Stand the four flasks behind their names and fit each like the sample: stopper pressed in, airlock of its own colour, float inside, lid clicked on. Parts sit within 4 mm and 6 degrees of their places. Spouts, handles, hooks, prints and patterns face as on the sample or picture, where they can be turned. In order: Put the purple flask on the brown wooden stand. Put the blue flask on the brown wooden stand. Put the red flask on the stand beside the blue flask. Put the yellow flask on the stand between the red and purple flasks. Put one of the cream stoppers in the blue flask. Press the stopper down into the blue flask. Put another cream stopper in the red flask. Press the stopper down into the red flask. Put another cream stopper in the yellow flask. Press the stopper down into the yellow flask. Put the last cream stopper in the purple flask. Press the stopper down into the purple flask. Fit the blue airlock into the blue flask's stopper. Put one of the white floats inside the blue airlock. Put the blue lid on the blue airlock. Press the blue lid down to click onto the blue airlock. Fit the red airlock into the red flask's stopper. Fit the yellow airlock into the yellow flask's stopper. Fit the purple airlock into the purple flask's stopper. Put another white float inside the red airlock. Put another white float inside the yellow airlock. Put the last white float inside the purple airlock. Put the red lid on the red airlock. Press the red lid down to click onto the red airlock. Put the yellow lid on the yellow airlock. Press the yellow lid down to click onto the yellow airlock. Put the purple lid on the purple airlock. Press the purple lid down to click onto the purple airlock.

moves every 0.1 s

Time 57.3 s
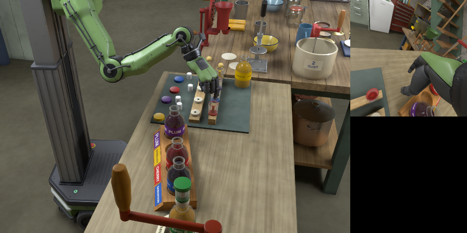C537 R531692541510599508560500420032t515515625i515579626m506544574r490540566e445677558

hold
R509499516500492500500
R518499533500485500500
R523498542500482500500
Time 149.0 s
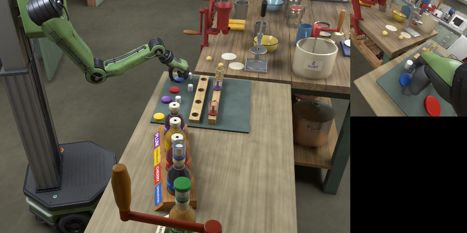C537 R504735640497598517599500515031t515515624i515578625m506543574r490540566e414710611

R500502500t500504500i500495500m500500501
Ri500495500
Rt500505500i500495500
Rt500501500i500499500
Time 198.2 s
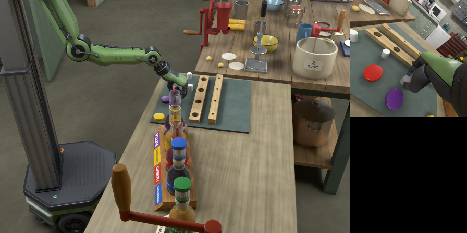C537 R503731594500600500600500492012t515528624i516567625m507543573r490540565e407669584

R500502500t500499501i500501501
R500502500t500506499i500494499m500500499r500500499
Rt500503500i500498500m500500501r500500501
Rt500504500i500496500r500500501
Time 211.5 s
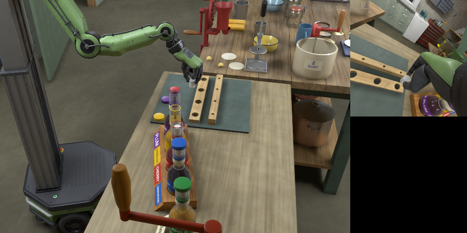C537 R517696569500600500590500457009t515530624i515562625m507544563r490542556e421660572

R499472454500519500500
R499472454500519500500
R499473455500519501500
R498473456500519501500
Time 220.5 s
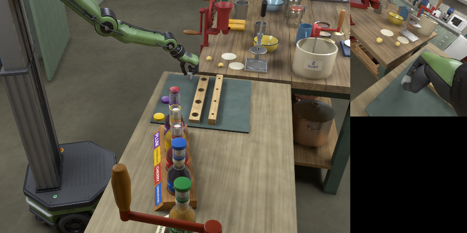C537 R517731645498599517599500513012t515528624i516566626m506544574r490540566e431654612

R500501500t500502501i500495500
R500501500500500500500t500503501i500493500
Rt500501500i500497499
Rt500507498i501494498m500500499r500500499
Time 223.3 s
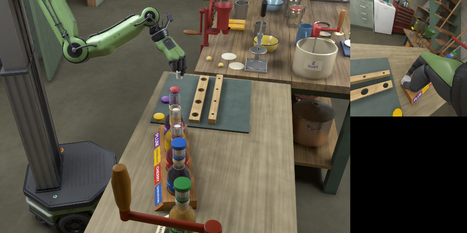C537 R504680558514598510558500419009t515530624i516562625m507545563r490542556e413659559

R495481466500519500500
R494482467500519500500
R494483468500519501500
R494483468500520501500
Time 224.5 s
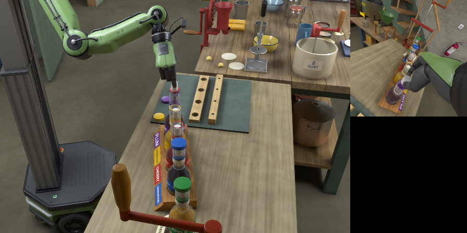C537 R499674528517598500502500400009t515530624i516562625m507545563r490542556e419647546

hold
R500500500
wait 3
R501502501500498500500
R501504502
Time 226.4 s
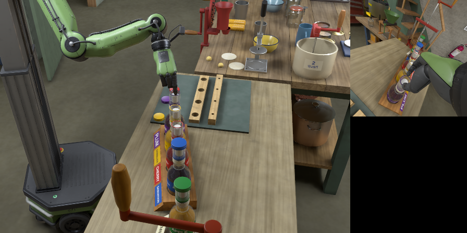C537 R500681529517598501509500400016t516525624i516567626m507545563r490542556e416649547

Rm500499506r500499506
Ri499502500m500500506r500500507
R500498501t500496500i499504500m500500506r500499505
R500490506500499501500t499488501i499512500m500500505r500499504
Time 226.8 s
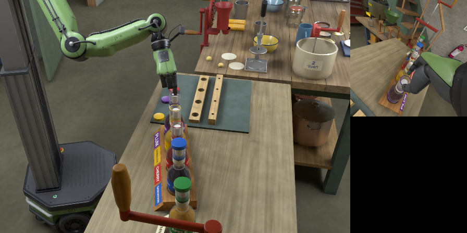C537 R500680529517599501509500400021t515522624i515572626m507544571r490541564e416649547

R500484513500496501500t500487500i500513499m500500502
R500488522500490501500i500509500m500500502
R500496529500485502500r500500501
R500502531500482502500t500499500i500501500
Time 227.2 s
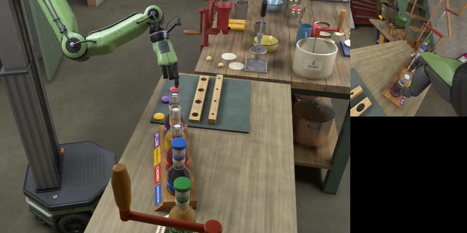C537 R499676539514599504525500403038t515510624i515583626m507544574r490540566e416651548

R501505531500481502500
R501507530500482501500
R502508530500482501500
R501509530499482501500
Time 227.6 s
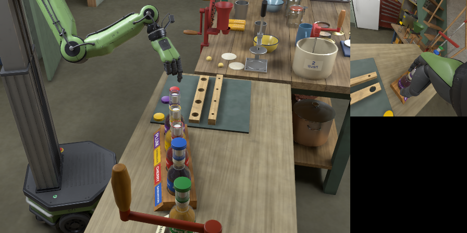C537 R499679551511599506550500413038t515510624i515583625m507544574r490540566e413655553

R501510530499482501500
R501512530499482502500
R501514530499482502500
R501515531499482501500
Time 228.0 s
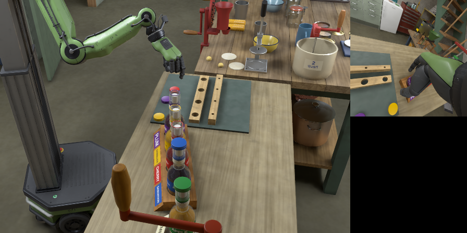C537 R499684564507600507571500430038t515510624i515583625m507544574r490540566e410660559

R501517531499482501500
R501518531499482501500
R501519532499482501500
R501519533499481500500
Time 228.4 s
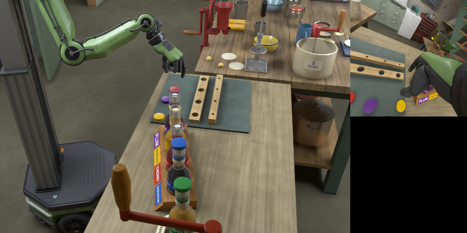C537 R499692577503600507587500451038t515510624i515583625m507544574r490540566e407665567

R501520534499482500500
R500521535498482501500
R500521536498482501500
R501522537498482500500
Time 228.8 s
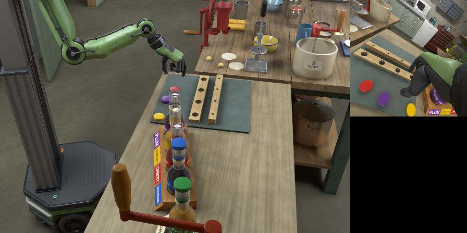C537 R499701591501600505597500476038t515510624i515583625m507544574r490540566e405668577

R501523539498482500500
R500524541498482500500
R500524541498482500500
R500528540498483500500
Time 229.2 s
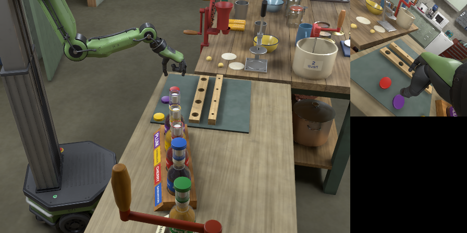C537 R499711608500600501600500503038t515510624i515583625m507544574r490540566e404670589

R500532536498485500500
R500534525499490500500
R500531513500495500500
R500520505
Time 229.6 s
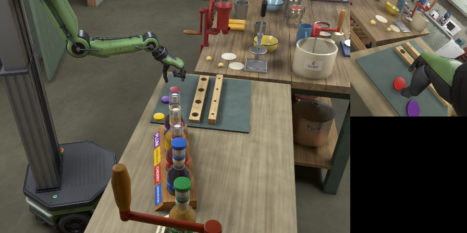C537 R499725617499600500599501516038t515510624i515583625m507544574r490540566e404670596

R500510502
hold
R499501500
hold
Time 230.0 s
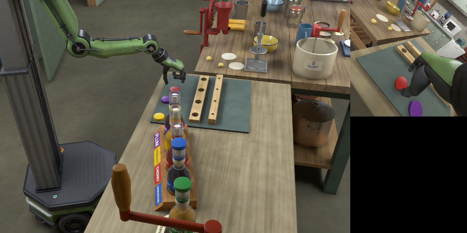C537 R499726617500600500599500516038t515510624i515583625m507544574r490540566e404670597

hold
hold
R500510499t500502500i500497500
R499519499t500507500i500493500m500500499r500500499
R499522499t500502500i500498500m499500500r500500499
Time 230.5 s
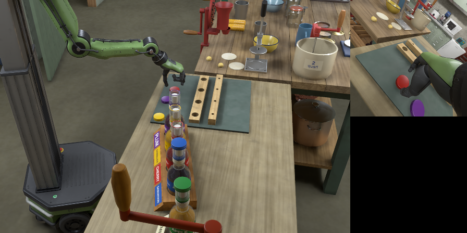C537 R499729617500600500599500515037t515511624i515582625m507544574r490540566e405670597

R500519500t500508500i500493500m500500499
R500512500t500499500i500502500m500500501r500500501
R500506500t500502500i500497500r500500501
Rt500504500i500495500
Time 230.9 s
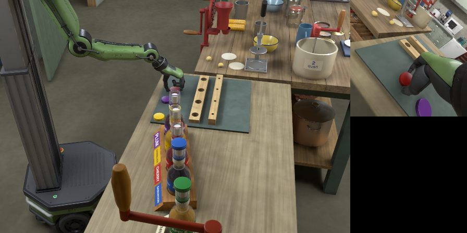C537 R499736617500600500599500515030t515516624i515578625m506544574r490540566e406670597

R500501500t500504500i500495500
Rt500504500i500495500
Rt500504499r500500499
Rt500510498i501490498m500500497r500500497
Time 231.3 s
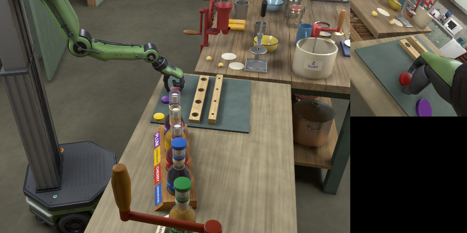C537 R499736617500600500599500515026t515518624i515575626m506544574r490540566e406670597

Rt501514497i502485497
Rm500500497r500500497
Rt501514498i502484497m500500497r500500497
R499499500m500500497
R499486498500501500500i501485497m500500497r500500497
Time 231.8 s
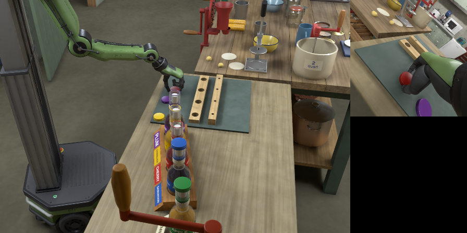C537 R499736617500600500599500515025t515520624i515574625m506544569r490540561e406670597

R500472494500502500500
R501462483500505500500m500500497r500501497
R501460472500509500500
R501461462500513500500
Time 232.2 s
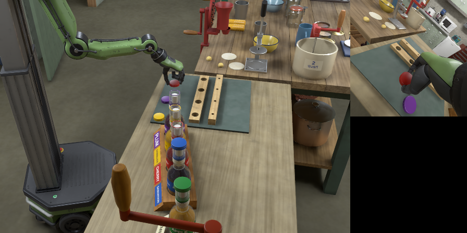C537 R499724612500600500599500510025t515519624i515574625m506544566r490541558e403671592

R500466457500515500500m500500497r500501498
R501468455500516500500
R501468456500517500500
R501468457500518501500
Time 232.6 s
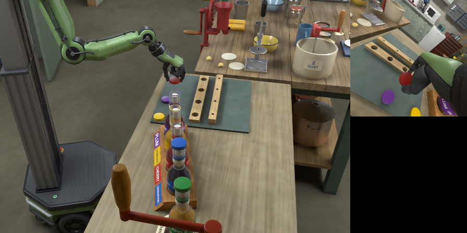C537 R499707591500600501599500484025t515519624i515574625m506544563r490542556e404669579

R501468457499518501500
R501470459499518500500
R500472461500518500500
R500474463500519500500
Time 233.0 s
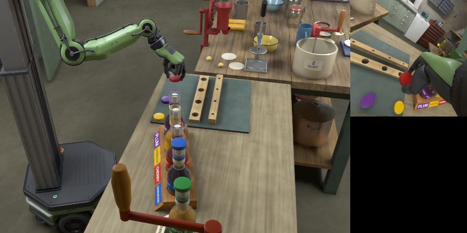C537 R500695574500600500591500459025t515519624i515574625m506544563r490542556e407665568

R500474464500519500500
R501477466500518500500
R500479466500518500500
R500481466500519500500
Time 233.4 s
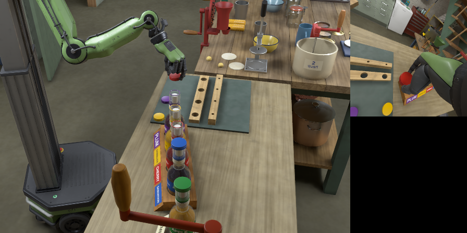C537 R500685560501600500576500435025t515519624i515574625m506544563r490542556e412659559

R500483466500519501500
R500485467500518501500
R500487467499518500500
R500488465499518500500
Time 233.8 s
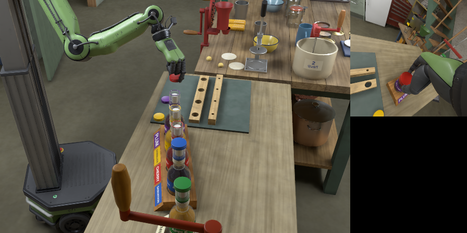C537 R501679546500600500556500417025t515519624i515574625m506544563r490542556e417653553

R499489465500519500500
R499490464500519500500
R500492462500518500500
R500493459499518500500
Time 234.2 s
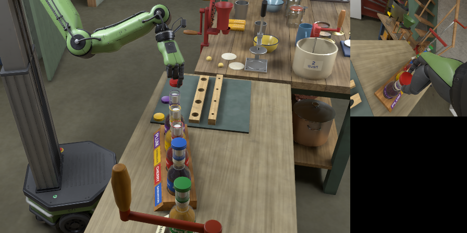C537 R501675531500600500531500405025t515519624i515574625m506544563r490542556e422647548

R499493457500518500500
R499493452500518500500
R500493448500516500500
R500492445499512500500
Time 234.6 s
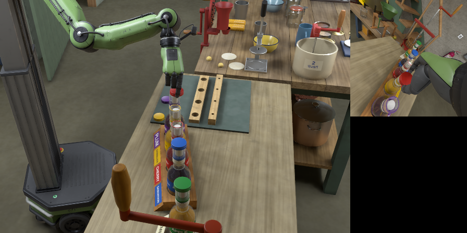C537 R502672511500600500505500400025t515519624i515574625m506544563r490542556e428638544

R500493445499507500500
R500496448
R499502452499499500500
R499513466499496500500
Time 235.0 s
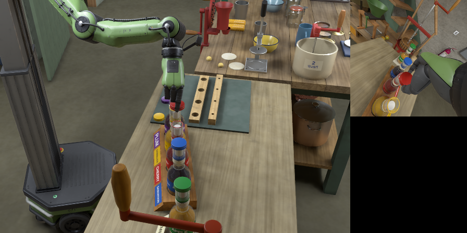C537 R502671489500600501499501400025t515519624i515574625m506544563r490542556e432628540

R500522482499495500500t500515497i502485497m500501500r500501500
R501519494499496500500
R501510499
hold
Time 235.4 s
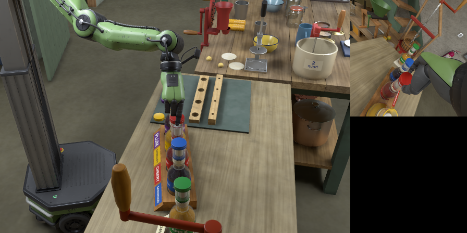C537 R502678484500600500504500400025t514519624i515574625m506545563r490543556e433628540

R500501501
R500501501500500500500
hold
hold
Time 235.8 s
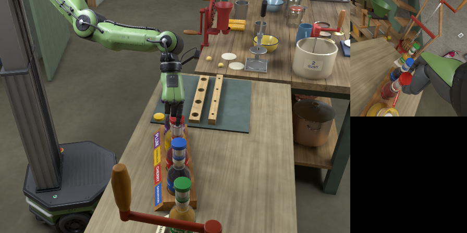C537 R502678484500600500504500400025t514519624i515574625m506545563r490543556e433628540

R500500500
R500500500
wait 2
R500504500500499500500
R500509500500498500500
R500509500500498500500
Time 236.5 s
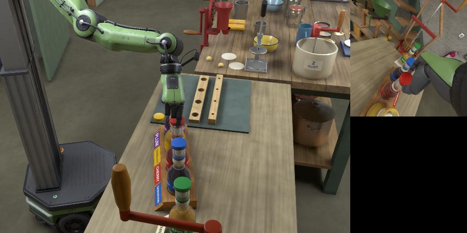C537 R502680483500600500506500400025t514519624i515574625m506545563r490543556e433628540

R500506500
R500505501500499500500
R500504501
R500504500
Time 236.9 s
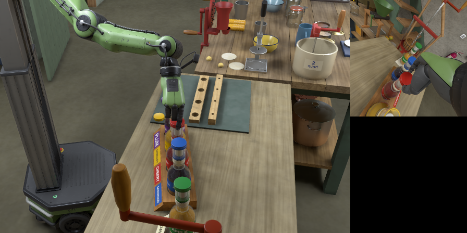C537 R502682484500600500507500400025t514520624i515574625m506545563r490543556e433628541

hold
R500503500
hold
R500502500t502514497
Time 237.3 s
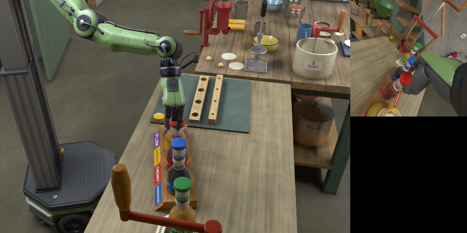C537 R502682484500600500507500400025t514520624i515574625m506545563r490543556e433628541

R500497500
R500492500499501500500
R500491500
R500493500500501500500
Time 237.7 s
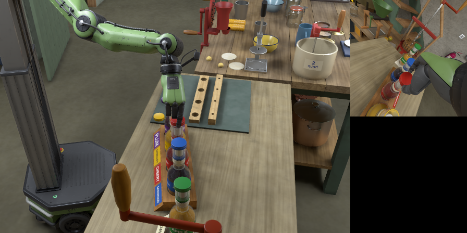C537 R502679483500600500506500400025t515519624i515574625m506545563r490543556e433628540

R499496501
hold
R500499500
hold
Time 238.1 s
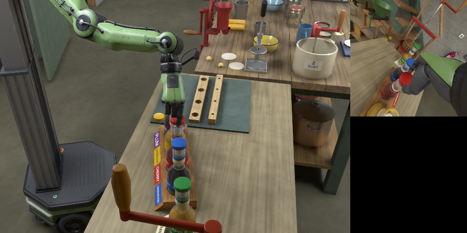C537 R502679483500600500506500400025t515519624i515574625m506545563r490543556e433628540

R500499500
hold
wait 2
R499502501
R499504501500501500500
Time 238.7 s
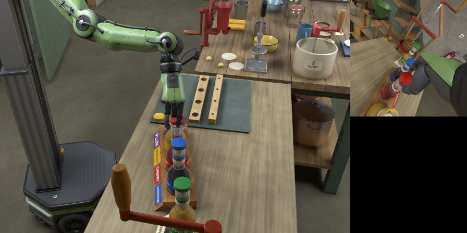C537 R502679484500600500506500400025t515519624i515574625m506545563r490543556e433628540

R499506501
R499506501500500500500
R500505501500499500500
R500505500
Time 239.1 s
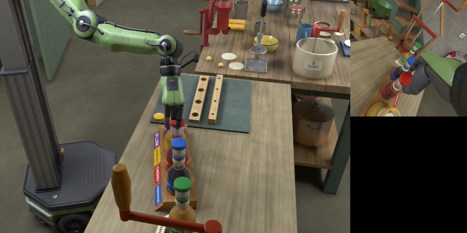C537 R502681484500600500506500400025t515519624i515574625m506545563r490543556e433629541

R500505500500499500500
R500504500
hold
hold
hold
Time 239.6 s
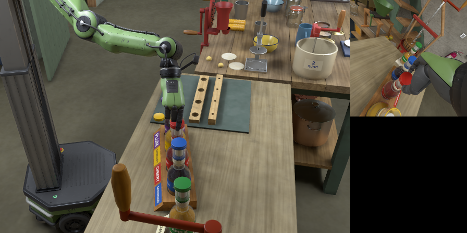C537 R502683484500600500507500400025t515519624i515574625m506545563r490543556e433629541

Rt501507499i501493499
R500501500t500499500i500499500
Rt500499500i500501500
R500499501t500498500i500503500
R500493501t500497500i500504500
